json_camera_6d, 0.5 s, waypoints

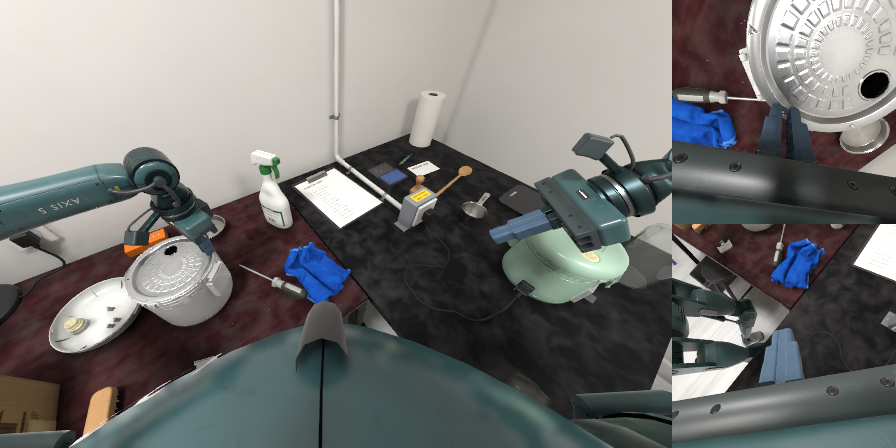R 274 18 373, -70 42 58, 13 -73 68, 0. L -298 55 516, 0 67 74, -83 -41 37, 7. Base. Head -2 47. Camera 582, 0 -68 -74
{"right": {"position": [0.274, 0.018, 0.373], "rotation": [-0.702, -0.547, -0.456, 0.125, -0.725, 0.677], "gripper": 0.000}, "left": {"position": [-0.298, 0.055, 0.516], "rotation": [-0.553, 0.614, -0.563, -0.833, -0.411, 0.370], "gripper": 0.007}, "base": [0.000, 0.000, 0.000], "head": [-0.044, 0.827]}

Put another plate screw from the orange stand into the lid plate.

{"right": {"position": [0.273, 0.018, 0.373], "rotation": [-0.702, -0.547, -0.456, 0.125, -0.725, 0.677], "gripper": 0.003}, "left": {"position": [-0.300, 0.054, 0.516], "rotation": [-0.378, 0.682, -0.626, -0.926, -0.283, 0.251], "gripper": 0.013}, "base": [0.000, 0.000, 0.000], "head": [-0.044, 0.827]}
